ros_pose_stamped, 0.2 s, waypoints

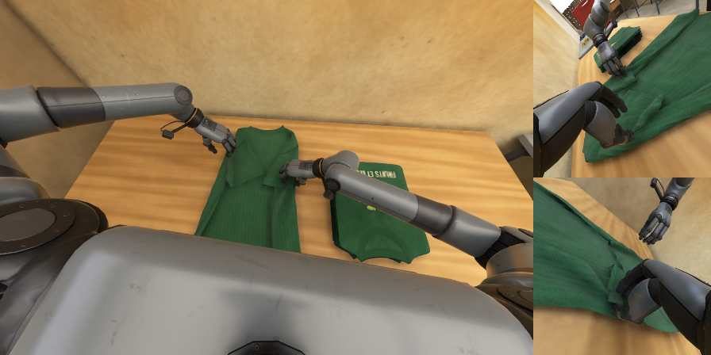R 430 -30 34, 3 17 -98, 22 96 18, 23, tips 17 26 124, 25 65 125, 6 66 125, -14 66 121. L 477 236 107, 0 0 -100, 0 100 0, 35, tips 17 -21 124, 26 -73 125, 6 -73 125, -15 -73 121. Base. Head 9 62. Camera 114 10 642, 46 7 -88, 16 -99 0
right_pose: {position: {x: 0.4297, y: -0.0299, z: 0.0339}, orientation: {x: 0.113, y: 0.990, z: 0.089, w: 0.007}}
right_gripper: {position: 0.0227}
right_thumb: {thumb_x: 0.0171, thumb_y: 0.0263, thumb_z: 0.1235}
right_index: {index_x: 0.0251, index_y: 0.0651, index_z: 0.1250}
right_middle: {middle_x: 0.0056, middle_y: 0.0659, middle_z: 0.1246}
right_ring: {ring_x: -0.0143, ring_y: 0.0661, ring_z: 0.1208}
left_pose: {position: {x: 0.4767, y: 0.2365, z: 0.1073}, orientation: {x: -0.002, y: 1.000, z: 0.002, w: 0.000}}
left_gripper: {position: 0.0353}
left_thumb: {thumb_x: 0.0172, thumb_y: -0.0213, thumb_z: 0.1239}
left_index: {index_x: 0.0259, index_y: -0.0732, index_z: 0.1251}
left_middle: {middle_x: 0.0056, middle_y: -0.0729, middle_z: 0.1249}
left_ring: {ring_x: -0.0149, ring_y: -0.0731, ring_z: 0.1205}
base: {forward: 0.0000, left: 0.0000, turn_left: 0.000}
head: {pan: 0.156, tilt: 1.083}

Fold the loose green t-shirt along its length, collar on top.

right_pose: {position: {x: 0.4295, y: -0.0278, z: 0.0343}, orientation: {x: 0.113, y: 0.990, z: 0.089, w: 0.007}}
right_gripper: {position: 0.0143}
right_thumb: {thumb_x: 0.0171, thumb_y: 0.0303, thumb_z: 0.1235}
right_index: {index_x: 0.0242, index_y: 0.0591, index_z: 0.1249}
right_middle: {middle_x: 0.0056, middle_y: 0.0609, middle_z: 0.1246}
right_ring: {ring_x: -0.0143, ring_y: 0.0612, ring_z: 0.1208}
left_gripper: {position: 0.0356}
left_thumb: {thumb_x: 0.0172, thumb_y: -0.0209, thumb_z: 0.1239}
left_index: {index_x: 0.0256, index_y: -0.0734, index_z: 0.1251}
left_middle: {middle_x: 0.0056, middle_y: -0.0737, middle_z: 0.1243}
left_ring: {ring_x: -0.0150, ring_y: -0.0730, ring_z: 0.1205}
